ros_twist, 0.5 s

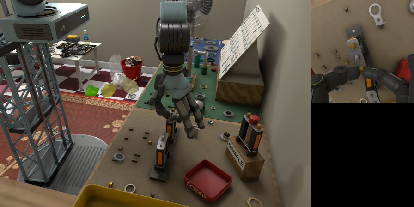R 610 -263 883, 0 0 -100, 87 -49 0, 6, tips 0 -16 158, 30 103 173, 0 13 160, -30 96 176. Base. Camera 634 -916 1359, -10 84 -54, 99 12 0

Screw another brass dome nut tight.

twist: {linear: {x: -0.001, y: 0.000, z: 0.000}, angular: {x: 0.00, y: 0.00, z: -1.31}}
gripper: {position: 0.000}
thumb: {thumb_x: 0.000, thumb_y: -0.004, thumb_z: 0.002}
index: {index_x: 0.000, index_y: 0.003, index_z: -0.003}
middle: {middle_x: 0.000, middle_y: 0.007, middle_z: 0.004}
ring: {ring_x: 0.000, ring_y: 0.000, ring_z: 0.000}
cmd_vel: {linear: {x: 0.000, y: 0.000}, angular: {z: 0.000}}
